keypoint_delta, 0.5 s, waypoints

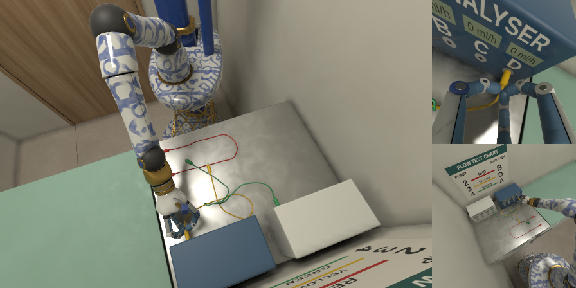R -125 687 32, 29 65 -70, -94 6 -33, 1, tips 0 -14 133, 8 6 132, -1 1 132. Base. Camera 731, -4 90 43, 100 4 0

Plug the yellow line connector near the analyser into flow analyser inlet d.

R500500499496501499504500502t500514491i485491487m515491485 B500500500
